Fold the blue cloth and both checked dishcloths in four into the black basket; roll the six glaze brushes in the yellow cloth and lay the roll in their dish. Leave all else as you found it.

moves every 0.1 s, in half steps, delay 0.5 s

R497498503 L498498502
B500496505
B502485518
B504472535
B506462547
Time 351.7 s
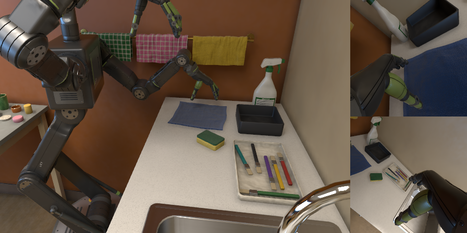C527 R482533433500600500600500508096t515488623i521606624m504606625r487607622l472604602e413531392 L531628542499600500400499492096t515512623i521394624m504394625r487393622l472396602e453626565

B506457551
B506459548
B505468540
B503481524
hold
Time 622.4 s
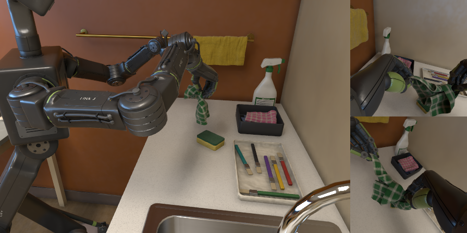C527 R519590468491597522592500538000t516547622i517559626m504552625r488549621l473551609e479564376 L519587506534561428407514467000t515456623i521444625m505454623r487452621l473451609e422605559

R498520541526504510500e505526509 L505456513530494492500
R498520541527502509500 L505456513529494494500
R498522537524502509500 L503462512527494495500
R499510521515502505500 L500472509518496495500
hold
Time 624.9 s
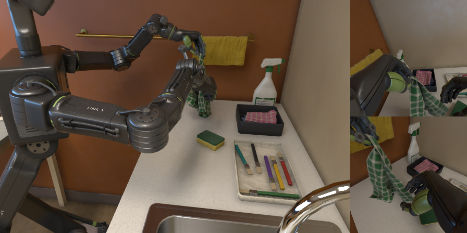C527 R519599488478579557594500535031t515524624i521570625m504570625r487570621l472572609e481577380 L522570514546582466412538471000t515456623i521444625m505454623r487452621l473451609e429586560

R503514479517504506500r500505500 L501478498518494495500
R503512479517504506500 L503480499518494495500
R504512482518502504500 L502478501518494495500
R503512484518502504500 L501480503518494495500
R504514482517504506500 L499478502516494494500
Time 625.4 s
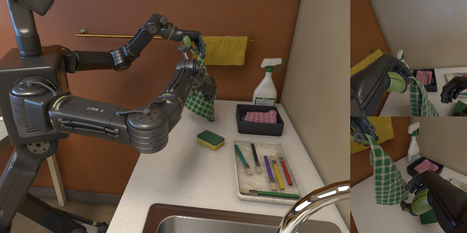C527 R520599488478577559594500535034t515522624i521571625m504572625r487572621l472574609e480578379 L522569514547582468412539472000t515456623i521444625m505454623r487452621l473451609e429586560

R502514481517504506500 L499478502516494494500
R502514481517504506500 L501478503518494495500
R504514482517504506500 L501480503518494495500
R503514484517502506500 L501480503517494493500
R502512486515502505500 L501482503516496494500
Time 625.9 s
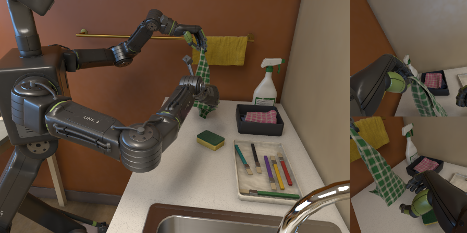C527 R521603483476565572595500532043t515518624i521576625m504576625r487577621l473578609e477585372 L524564515552584485416547475000t515456623i521444625m505454623r487452621l473451609e432580558

R500506491510502503500 L499488502510498498500
L497494501503498499500
hold
hold
hold
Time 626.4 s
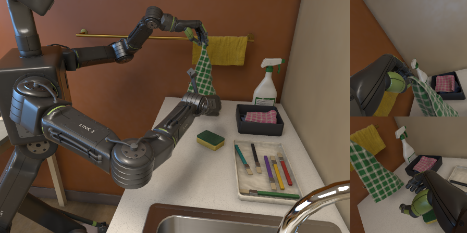C527 R523607479475551582596500529043t515518624i521576625m504576625r487577621l473578609e473591366 L525559516557582501420556478000t515456623i521444625m505454623r487452621l473451609e433575556

hold
R496496503
hold
R496498503
hold
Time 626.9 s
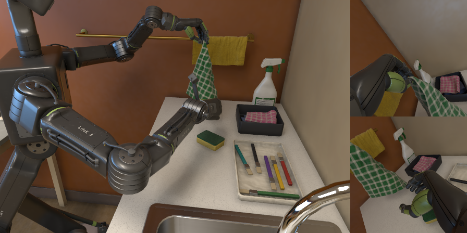C527 R523608477475547585596500528043t515518624i521576625m504576625r487577621l473578609e471593365 L525557517557582506421557480000t515456623i521444625m505454623r487452621l473451609e434574556

hold
hold
hold
hold
hold
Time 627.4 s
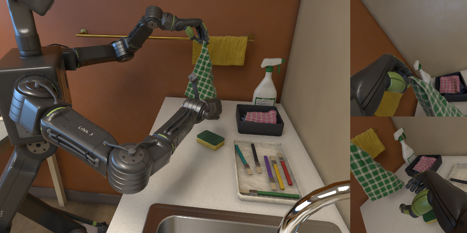C527 R523607478475547585596500528043t515518624i521576625m504576625r487577621l473578609e471593365 L525557517557582506421557480000t515456623i521444625m505454623r487452621l473451609e434574556

hold
hold
hold
hold
hold
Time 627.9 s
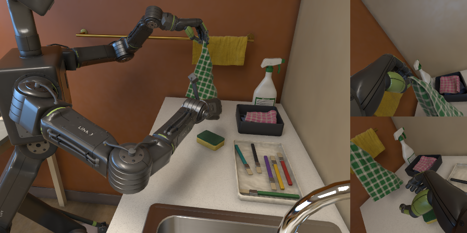C527 R523608478475547585596500528043t515518624i521576625m504576625r487577621l473578609e471593365 L525557517557582506421557480000t515456623i521444625m505454623r487452621l473451609e434574556

hold
hold
hold
hold
hold
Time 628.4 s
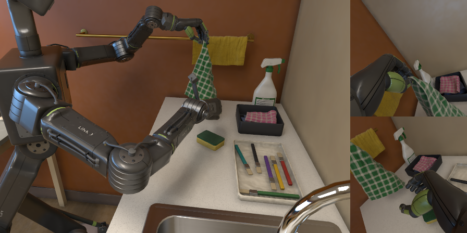C527 R523608478475547585596500528043t515518624i521576625m504576625r487577621l473578609e471593365 L525557517557582506421557480000t515456623i521444625m505454623r487452621l473451609e434574556

hold
hold
hold
hold
hold
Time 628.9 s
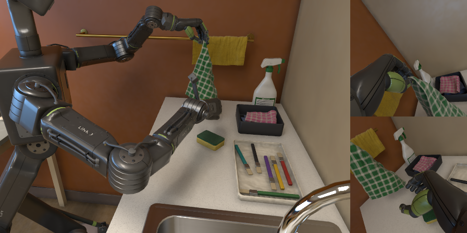C527 R523608478475547585596500528043t515518624i521576625m504576625r487577621l473578609e471593365 L525557517557582506421557480000t515456623i521444625m505454623r487452621l473451609e434574556

hold
hold
R494498499500502500500
R480498495500510500500t500493500i500507500m500507500r500507500l500505500 L497498496500498500500
R464498492503518499500 L498496490500494500500
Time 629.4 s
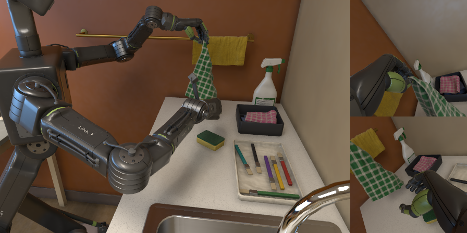C527 R523608478475547585596500528043t515518624i521576625m504576625r487577621l473578609e471593365 L525557517557582506421557480000t515456623i521444625m505454623r487452621l473451609e434574556

R458498491504522500500l500505500 L497496488500492500500
R460498492504522500500l500503500 L498498486500494500500
R462498495503522499500e483532494 L499498488501494498500e507490490
R465498499503522499500e487532500 L500498491500492500500
R468496502504522500500 L500496491500492500500
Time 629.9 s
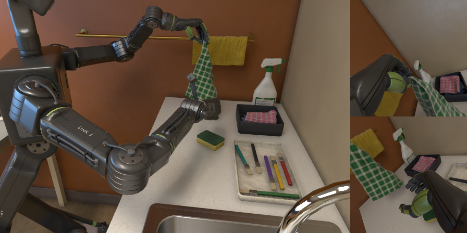C527 R522608477477547585597501525046t515516624i521578626m504578625r487578622l473580609e471593363 L525558516557582506421557479000t515456623i521444625m505454623r487452621l473451609e434574555

R470498503504524500500 L498498490500494500500
R472498502504524500500 L498498490500494500500
R474498503504522500500 L498498490500492500500
R478498505503522499500 L498498490501492498500
R481498507503522499500 L498498490501494498500
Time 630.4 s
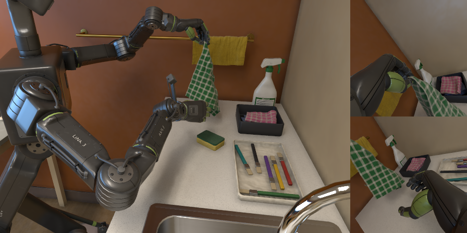C527 R512608475496544590600500505056t515511624i521583625m504583625r487583621l472585609e465601360 L526557513557582510422557474000t515456623i521444625m505454623r487452621l473451609e436572552

R481500511503522499500 L499498493500494500500
R482500514503522499500 L499496493500494500500
R482500518504522497500e506528552 L499498493500494500500
R483500521504522497500 L497498492500494500500
R486498524503522499500 L499498493500494500500
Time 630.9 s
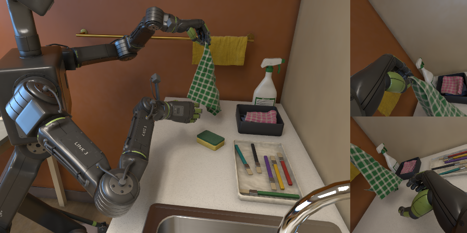C527 R506608476516541590598500483057t515511624i521583625m504583625r487583621l473585609e463611365 L526557510556581514424558469000t515456623i521444625m505454623r487452621l473451609e439571548

R488500530503522499500 L500498491500494500500
R489500532503522499500 L500498491498494499500
R491500533503522499500 L499496493498492499500
R494500535503522499500 L497496492500492500500
R497500534503520499500 L497498492
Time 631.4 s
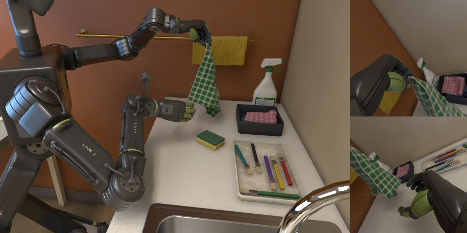C527 R503608480535537586593499462057t515511624i521583625m504583625r487583621l473585609e464620378 L527557508555581518426558465000t515456623i521444625m505454623r487452621l473451609e441570544

R496500522501512498500 L497498496500498500500
Re503494512 L498498499500498500500
hold
hold
hold
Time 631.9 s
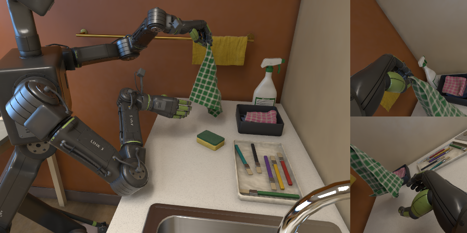C527 R502608488553535577582500443057t515511624i521583625m504583625r487584621l473585609e463627398 L527557506554582521429557459000t515456623i521444625m505454623r487452621l473451609e443568540

hold
R498496499
R499496497
hold
hold
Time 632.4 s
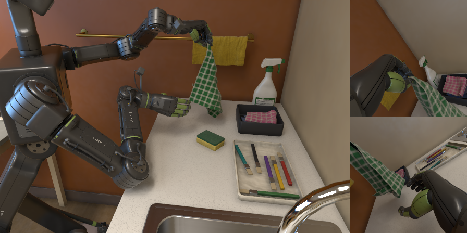C527 R502608491557534574579500439057t515511624i521583625m504583625r487584621l473585609e463627404 L527557505554582522429557459000t515456623i521444625m505454623r487452621l473451609e443568539

hold
hold
hold
R503498508500508500500t500501500r500497500l500497500
R507498517503514499500t500508500i500496500m500498500
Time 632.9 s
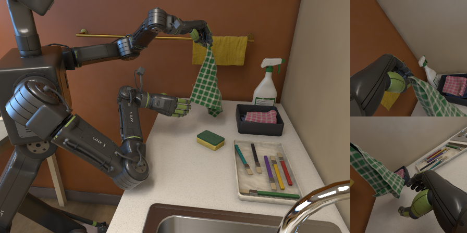C527 R502608490557534575579500439057t515511624i521583625m504583625r487583621l473585609e463627403 L527557505554582522429557459000t515456623i521444625m505454623r487452621l473451609e443568539

R510498520503516499500t500502500i500497500m500497500r500498500
R511498519501516498500t500510499i500495500m500497500
R512498512501516498500t500498500i500500499m500499500
R514498509503514499500t500499500i500499500r500497500l500498500
R515498505503514499500i500499500m500498500
R516498503501512498500
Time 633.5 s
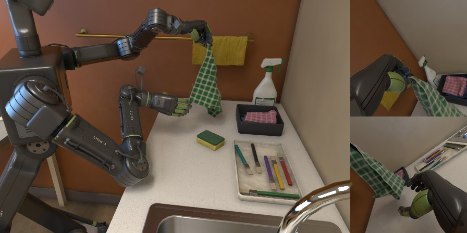C527 R503608492561533572576500435054t515513624i521582625m504583625r487581621l473583609e463627407 L527557505554582522429557459000t515456623i521444625m505454623r487452621l473451609e443568539

R519498502501510498500m500498500
R521498499501510498500e508490511
R523498498501510498500
R523500498501510498500
R514498498
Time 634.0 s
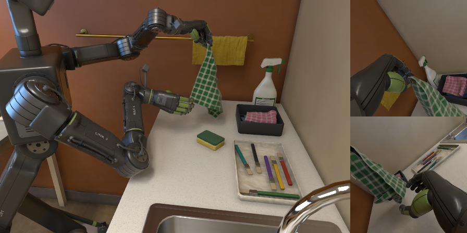C527 R508608495571531563566500425048t515516624i521579625m504580625r487579622l473581609e462626417 L527557505554582522429557459000t515456623i521444625m505454623r487452621l473451609e443568539

hold
hold
hold
Rt500503500i500499500m500499500r500497500l500497500
Rt501510499i500495500m500497500
